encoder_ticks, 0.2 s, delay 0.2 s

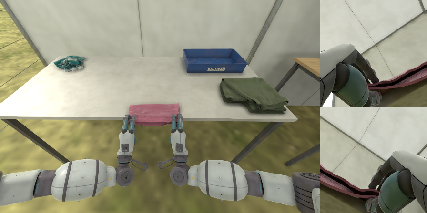R joints 66 39 -91 105 -91 -92 112, 647 -78 14, 100 -2 0, 0 1 100, 21, tips 21 37 154, 30 78 154, 6 79 155. L joints 70 47 -96 108 -90 -94 119, 644 144 13, 100 0 -1, -1 1 -100, 17, tips 22 -40 153, 30 -76 155, 6 -79 155. Torso joints 393. Base. Head 0 46. Camera 231 0 544, 70 0 -72, 0 -100 0
2797,2493,1016,3248,1008,1000,3328,21,21,37,154,30,78,154,6,79,155,2840,2577,957,3271,1027,978,3402,17,22,-40,153,30,-76,155,6,-79,155,393,0,0,2048,2048,2570

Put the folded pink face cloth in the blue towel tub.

2797,2493,1016,3248,1008,1000,3328,13,22,44,152,30,75,155,6,76,154,2840,2577,957,3270,1026,978,3403,11,21,-42,154,30,-74,155,6,-75,155,393,0,0,2048,2049,2570
